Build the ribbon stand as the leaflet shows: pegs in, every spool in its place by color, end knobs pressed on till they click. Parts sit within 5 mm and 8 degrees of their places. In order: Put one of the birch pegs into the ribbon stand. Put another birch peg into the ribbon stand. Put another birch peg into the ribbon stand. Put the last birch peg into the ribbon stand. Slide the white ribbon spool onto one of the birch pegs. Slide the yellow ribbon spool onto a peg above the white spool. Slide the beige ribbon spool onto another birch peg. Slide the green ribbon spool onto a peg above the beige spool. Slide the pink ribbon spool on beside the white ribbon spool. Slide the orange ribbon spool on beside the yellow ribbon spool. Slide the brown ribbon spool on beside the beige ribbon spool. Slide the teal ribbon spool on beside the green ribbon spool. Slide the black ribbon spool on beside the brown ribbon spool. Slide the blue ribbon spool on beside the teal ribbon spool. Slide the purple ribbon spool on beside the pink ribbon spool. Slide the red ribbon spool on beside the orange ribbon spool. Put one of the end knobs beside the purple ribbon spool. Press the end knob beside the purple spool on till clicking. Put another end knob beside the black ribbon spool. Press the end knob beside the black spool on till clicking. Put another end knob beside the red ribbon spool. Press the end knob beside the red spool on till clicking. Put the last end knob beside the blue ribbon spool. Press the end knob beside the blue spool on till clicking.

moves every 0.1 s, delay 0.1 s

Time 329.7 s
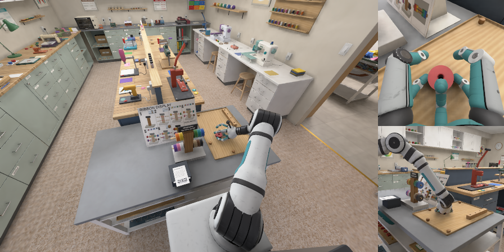C545 R560701429424556533565567536057t500447647i550483647m521528648r513483594l466489648e575592347

R499481499
R499483499
R500489499
hold
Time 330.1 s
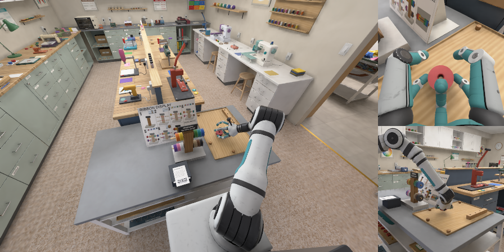C545 R560694429424556533565567536057t500447647i550483647m521528648r513483594l466489648e574586345

hold
hold
R496490500500499499500
R490480501499499497500
R479473503497497492500
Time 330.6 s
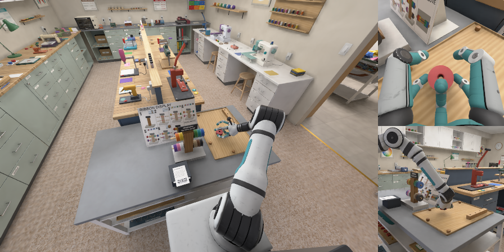C545 R559692429424556533565567536057t500447647i550483647m521528648r513483594l466489648e573585345

R467470505496495488500
R458468506496493486500
R454469505495493484500
R452470503496494483500
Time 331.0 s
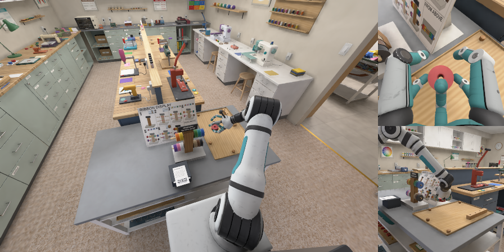C545 R547680432432569525572558538057t500447647i550483647m521528648r513483594l466489648e562572343

R451471501497494483500
R451472498497494483500
R450473497498495483500
R450475494499495484500
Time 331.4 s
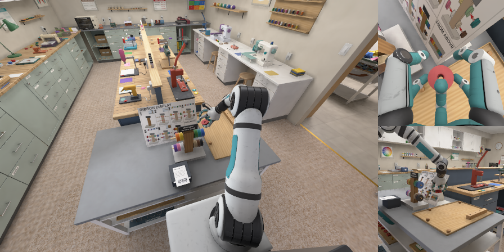C545 R526669432451586515582540542057t500447647i550483647m521528648r513483594l466489648e545560338

R450477491500495484500
R450478487501496483500
R450478484501496483500
R451479481502496484500
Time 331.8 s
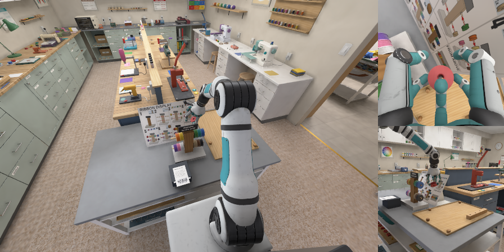C545 R507660430470595512586522547057t500447647i550483647m521528648r513483594l466489648e530552331

R453481479503496484500
R454483476503496483500
R455484472504496483500
R458487467505496483500
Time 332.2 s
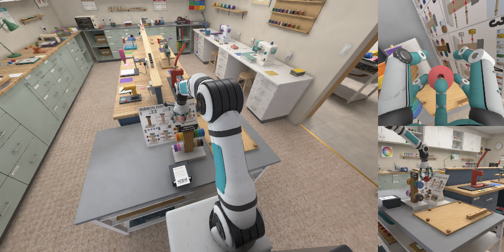C545 R484651420497599515585495553057t500447647i550483647m521528648r513483594l466489648e518548323

R463488463506496483500
R469492459506496483500
R475494456506496483500
R480497453506496483500
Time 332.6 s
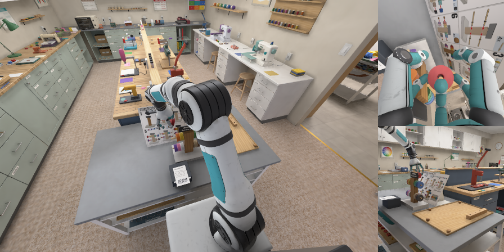C545 R468646405521595524576468556057t500447647i550483647m521528648r513483594l466489648e508545313

R483499452507495483500
R486500453507495484500
R489501457507496486500
R494501467505497490500
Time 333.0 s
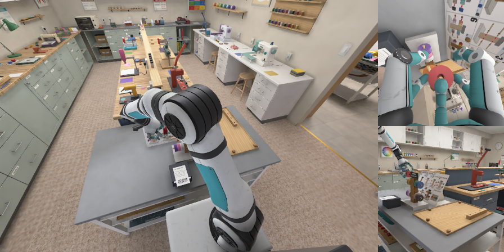C545 R461645387540585535563447557057t500447647i550483647m521528648r513483594l466489648e501543304

R497500479503498494500
R499500489502499497500
R500500494
R501499497500500499500
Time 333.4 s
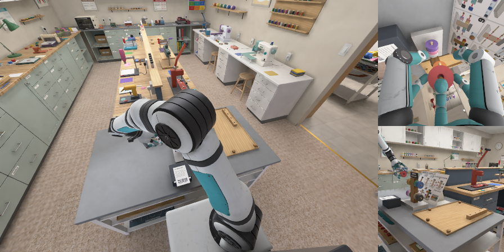C545 R458646375549576543552435555057t500447647i550483647m521528648r513483594l466489648e498543299

hold
R501499499
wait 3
R502499499
R503499499
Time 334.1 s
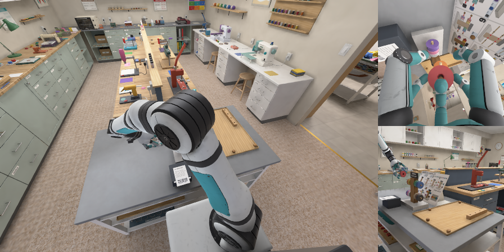C545 R458646374550575543552434555057t500447647i550483647m521528648r513483594l466489648e498543299

hold
R502499500
hold
hold
R502508502
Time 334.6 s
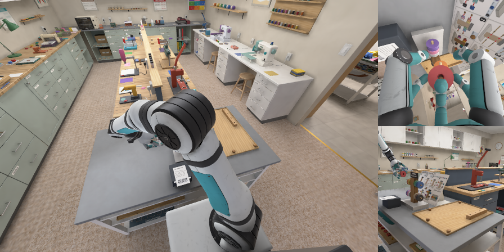C545 R458646374550575543552434555057t500447647i550483647m521528648r513483594l466489648e498543299

R502518506500501500500
R504527511500501499500
R506530513500501499500
R511524512
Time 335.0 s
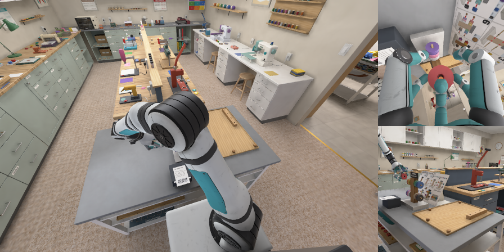C545 R459653377551575542552434554057t500447647i550483647m521528648r513483594l466489648e494546303

R514515509
R514506505501500500500
R512500502
R512498502
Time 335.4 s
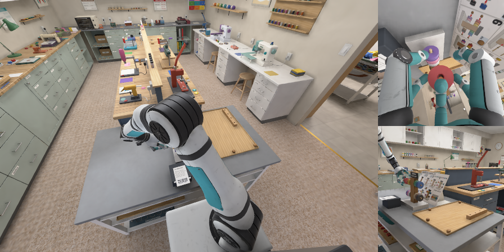C545 R464661382552574542552433554057t500447647i550483647m521528648r513483594l466489648e493549307

R513498502
R516499503
R518499504
R517498504
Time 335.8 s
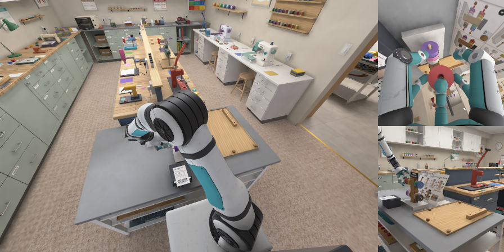C545 R469661383552574542552433554057t500447647i550483647m521528648r513483594l466489648e496547307

R514498503
hold
R503499500
hold
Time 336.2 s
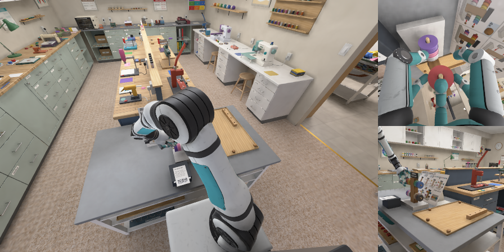C545 R474661384552574542552433554057t500447647i550483647m521528648r513483594l466489648e498546307

hold
hold
Rm502503500l496499500
Rl497499500
Rm502502499l497499499
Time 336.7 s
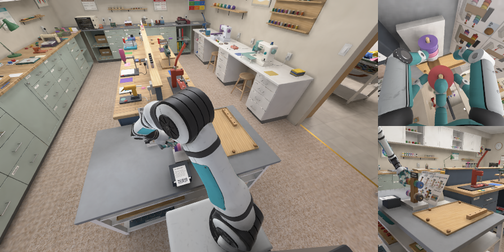C545 R474661385552574542552433554058t500447647i550483647m522529648r513483594l465488648e498546307

Rm502503500l497499500
Rm501502500l498499500
Rm501502500l498500500
Rl499500499
Rm500501499
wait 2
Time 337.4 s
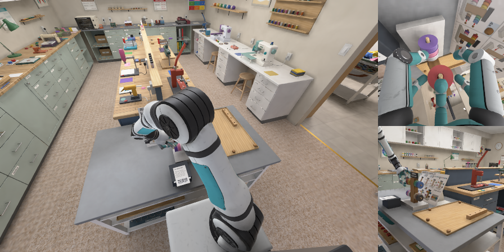C545 R474661385552574542552433554060t500447647i550483647m524532647r513483594l462488647e498546307

R493497496
R485493493499500501500
R483488492498501502500
R488481495496501503500
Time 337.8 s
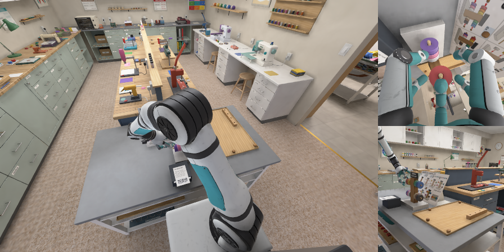C545 R470659383551575541552434554060t500447647i550483647m524533646r513483594l461488647e497546306

R498470499492500507500
R509460504488501510500
R521457507486501512500
R528459509486500513500
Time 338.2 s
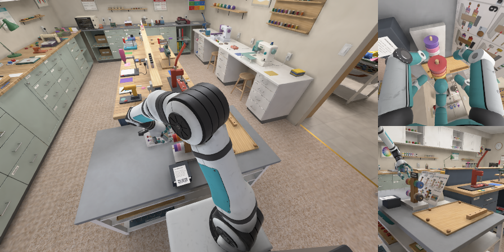C545 R470645383543585530560449562060t500447647i550483647m524533646r513483594l461488647e504541303

R534462510486500513500
R540467510486500513500
R547474511487500513500
R552481513489499514500
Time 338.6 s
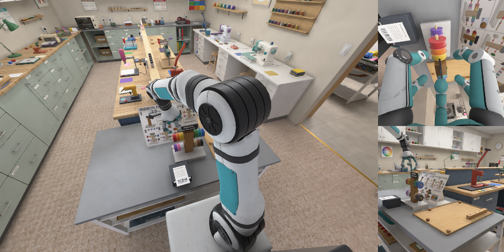C545 R485630387524597511567476570060t500447647i550483647m524533646r513483594l461488647e519535299

R555489514490499514500
R556495515491500513500
R555502515492500513500
R555507514494500513500
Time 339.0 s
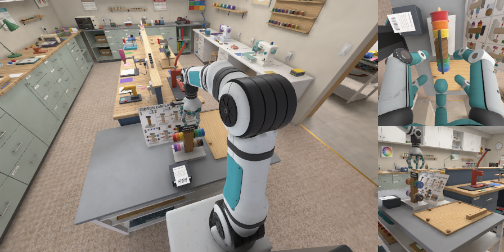C545 R505627392505600498569498572060t500447647i550483647m524533646r513483594l461488647e528534300

R554514513495500514500
R551521513496500514500
R545529514496501514500
R539537513497501515500
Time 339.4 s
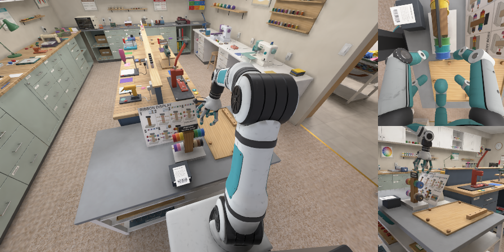C545 R529634399481598489567521571060t500447647i550483647m524533646r513483594l461488647e536537309

R533543513498501515500
R528546512499502514500
R522549510500503514500
R518551509501503514500
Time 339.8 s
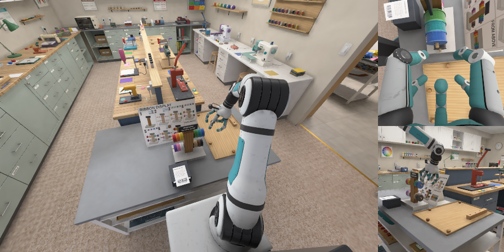C545 R541651404461591486562537569060t500447647i550483647m524533646r513483594l461488647e546547324

R512553508501503514500
R506554507501503514500
R502552506501504514500
R500546504501504512500
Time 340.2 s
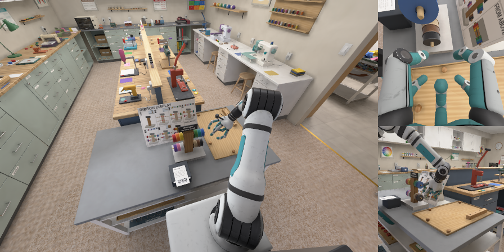C545 R546674408442581488556550567060t500447647i550483647m524533646r513483594l461488647e557563338

R499534502501503509500
R499521500501502506500
R499511499
R499504499501501501500
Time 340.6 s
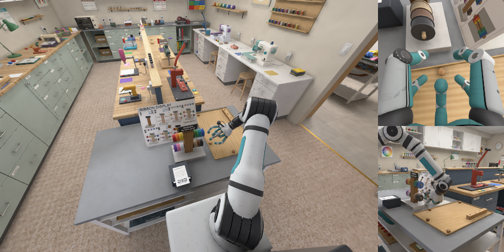C545 R545691410430571492550558565060t500447647i550483647m524533646r513483594l461488647e563576345

R499501500
hold
hold
hold
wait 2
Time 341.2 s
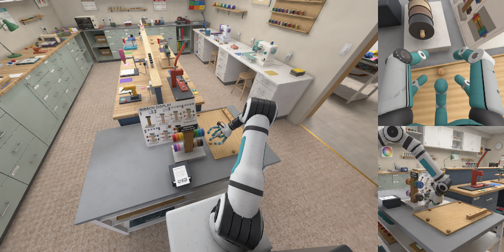C545 R545691410429570493550557565060t500447647i550483647m524533646r513483594l461488647e563577345

R499499499
R498499498
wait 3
Rm496495502l506502502
hold
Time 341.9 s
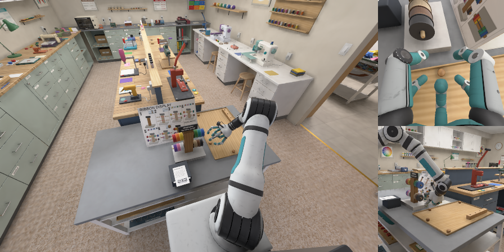C545 R545691410429571493550557565060t500447647i550483647m524533646r513483594l461488647e563577345

Rm496495501l507502501
Rm495492499l509503499
Rm494492499l510503499
Rm495493499l508502499
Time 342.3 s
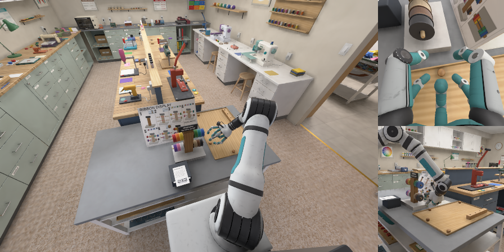C545 R545691410429571493550557565055t500447647i550483647m519527648r513483594l469490648e563577345

Rm497496499
Rl502501499
hold
hold
R494504499500497500500
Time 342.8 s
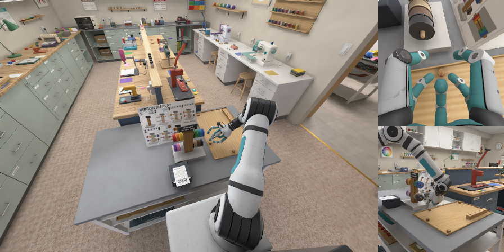C545 R545691410429571493550557565050t500447647i550483647m515520647r513483594l477492647e563577345

R488509499500494500500
R489517499500495500500
R494522499500497500500
R498519499
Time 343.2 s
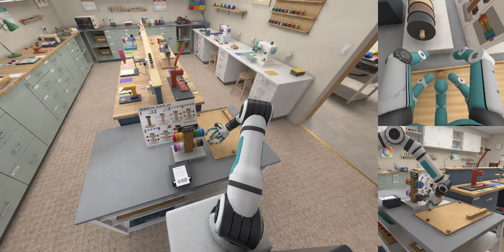C545 R542694410430571489547557567050t500447647i550483647m515520647r513483594l477493647e562580348

R499513499
R499507499
hold
hold
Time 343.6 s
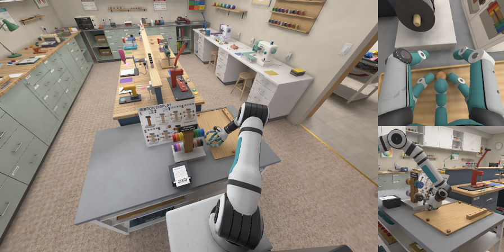C545 R541703409430570487546557568050t500447647i550483647m515520647r513483594l477493647e562585350

R500499499
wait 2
Rm498498500l503501500
hold
Rm498498500
Rm498497500l503501500
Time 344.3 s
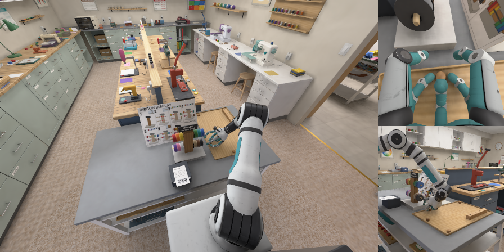C545 R541703410430570487546557568049t500447647i550483647m513519647r513483594l479493647e562585350

Rl503501500
Rm499497500l503501500
Rm498497500l503501500
hold
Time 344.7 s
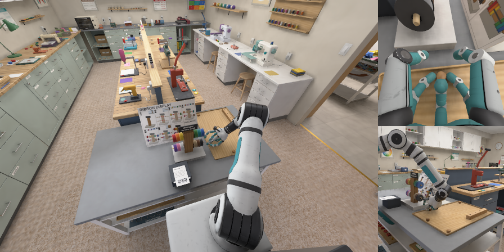C545 R541703410430570487546557568047t500447647i550483647m512517647r513483594l481494647e562585350

Rm498498500l503501500
Rm498498500
Rm497498500
Rl502502500
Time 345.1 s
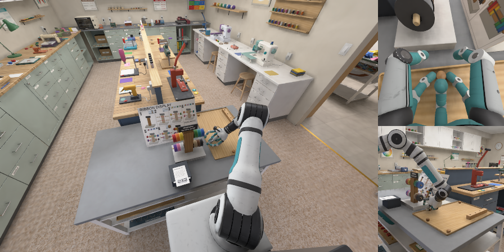C545 R541703410430570487546557568046t500447647i550483647m512516648r513483594l482494648e562585350

R500498499m497499500l502503500
R500491499
R500484499
R500480499
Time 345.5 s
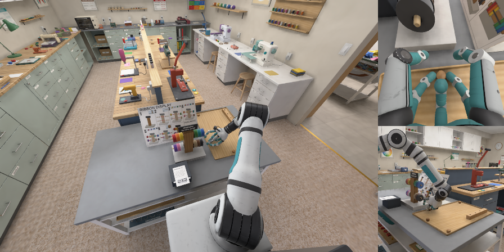C545 R541701409430570487546557568047t500447647i550483647m511516650r513483594l481494649e562584349

R500482499
R500489499
hold
hold
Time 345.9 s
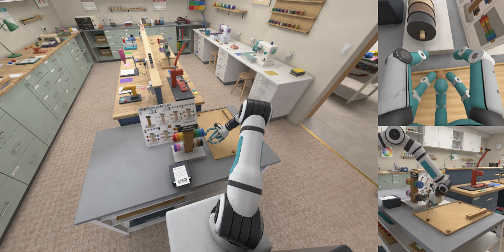C545 R541695410430571488546557568047t500447647i550483647m511517650r513483594l481495649e561580348

R499490503500500499500
R497480508500500497500
R491473517501500492500
R485471525501500488500
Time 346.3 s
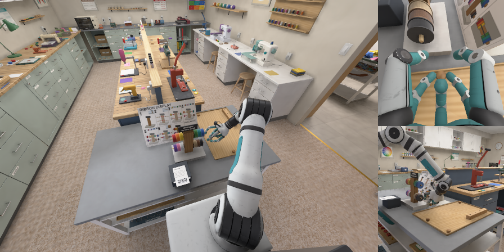C545 R540691411432572488547556568047t500447647i550483647m511517650r513483594l481495649e560577347

R476469530501501485500
R469470529502501483500
R461471521502501481500
R455474512502500481500
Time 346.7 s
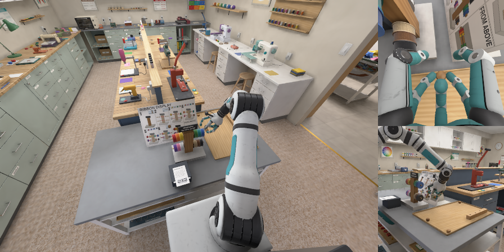C545 R531679424449585489558544568047t500447647i550483647m511517650r513483594l481495649e549570345

R450476504503500482500
R449478498503500483500
R449480493504500483500
R449483490504500484500
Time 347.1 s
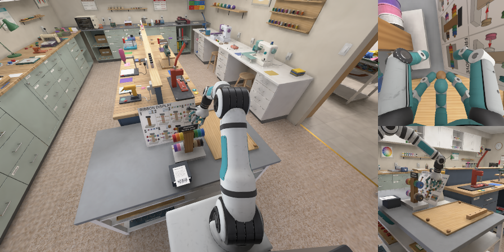C545 R511668427474596493568524569047t500447647i550483647m511517650r513483594l481495649e532562340

R448484488505500484500
R449487486506500484500
R449488483507500485500
R450491480507501485500
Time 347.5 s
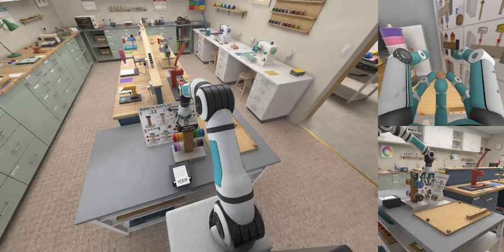C545 R489662423499600500571501570047t500447647i550483647m511517650r513483594l481495649e517557333

R452493478509501484500
R456497475510501484500
R462502471510501485500
R469508469510500485500
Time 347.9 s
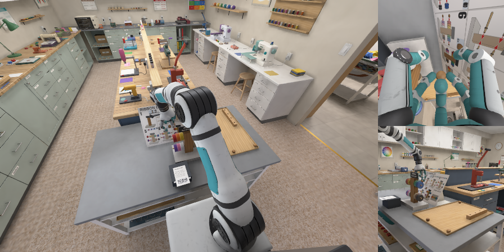C545 R469659414523596513569475568047t500447647i550483647m511517650r513483594l481495649e503556326

R478515466510500485500
R486520463510501485500
R494524460510501485500
R499526459510500485500
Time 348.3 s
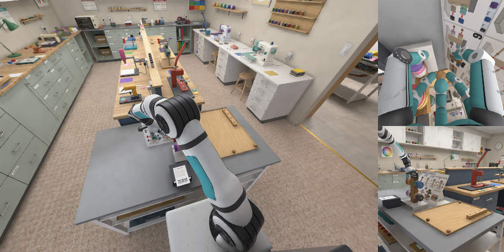C545 R458665400544586527561450561047t500447647i550483647m511517650r513483594l481495649e491559320

R503526460510499486500
R504524463510499488500
R505517471508500491500
R504511481505500494500
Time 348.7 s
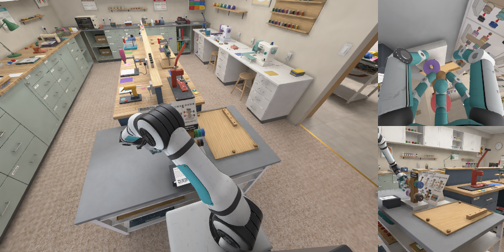C545 R459676383561569539547429552047t500447647i550483647m511517650r513483594l481495649e481563314

R504505490502500497500
R502502495
R501500498500500500500
R501500498
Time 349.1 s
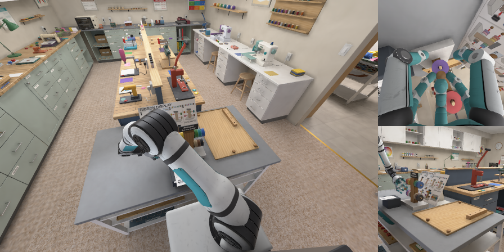C545 R460680378564564542543424549047t500447647i550483647m511517650r513483594l481495649e478565312

hold
hold
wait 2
R502499500
R503499500
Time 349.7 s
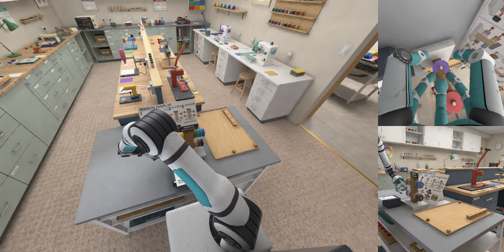C545 R460680378564564542543424549047t500447647i550483647m511517650r513483594l481495649e478565312

hold
hold
hold
R503508504
R505517508501501500500
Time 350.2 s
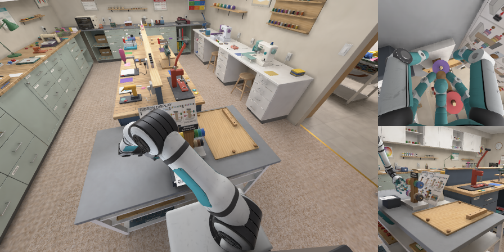C545 R460680378564564542543424549047t500447647i550483647m511517650r513483594l481495649e478565312

R509516508
R511509506500501501500
R513503504
R514500503
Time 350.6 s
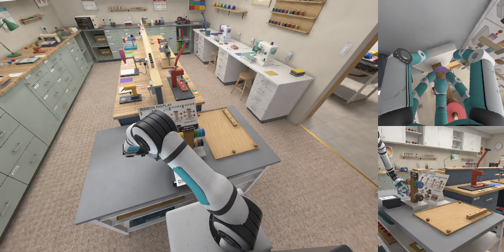C545 R464686381565564542544424548047t500447647i550483647m511517650r513483594l481495649e477569316

R513498502
R511498502
R507499501
R503499500
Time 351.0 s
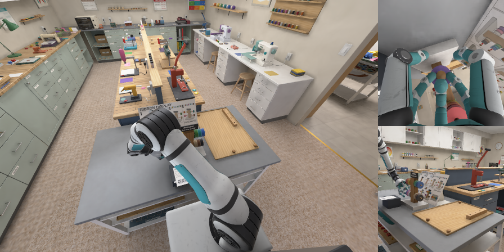C545 R468686382565564542544424548047t500447647i550483647m511517650r513483594l481495649e479567317

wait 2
Rm502502500l497499500
Rm503502500
hold
Rm502502500l498499500
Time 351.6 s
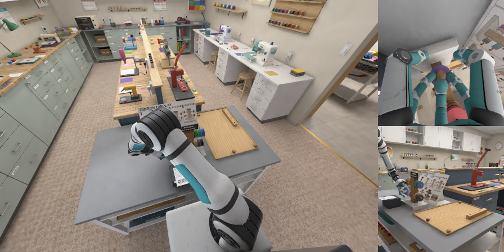C545 R469686383565564542544424548048t500447647i550483647m512517650r513483594l480494649e479567317

Rm502503500l497499500
hold
Rm501503500l497499500
Rm501503500l497499500
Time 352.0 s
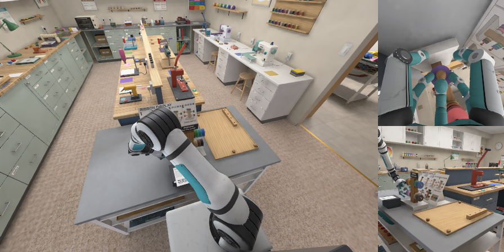C545 R469686383565564542544424548050t500447647i550483647m515520649r513483594l477493649e479567317

hold
hold
R498499499m499498498l502500498
R495499498
R494499497m499498498l502500498
